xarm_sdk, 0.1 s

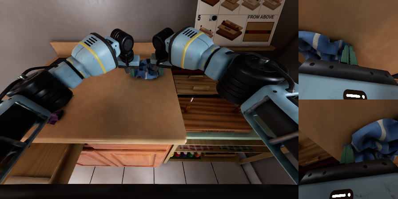R 722 -69 916, 31 -5 -95, 20 98 1, 0. L 714 101 916, 31 -4 -95, 8 100 -1, 1. Base. Head 0 49. Camera 208 0 1259, 66 0 -75, 0 -100 0
right.set_servo_cartesian([722.2, -69.2, 915.8, 179.4, 18.2, 168.5])
right.set_gripper_position(0)
left.set_servo_cartesian([714.3, 101.4, 915.7, -179.3, 18.3, 175.4])
left.set_gripper_position(11)
base.move(0.0, 0.0, 0.0)
head.move(0.0, 48.6)

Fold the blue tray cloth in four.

right.set_servo_cartesian([721.2, -72.5, 918.9, 178.3, 18.0, 168.2])
right.set_gripper_position(178)
left.set_servo_cartesian([714.4, 101.4, 910.7, -179.3, 18.0, 175.4])
left.set_gripper_position(0)
head.move(0.2, 48.6)
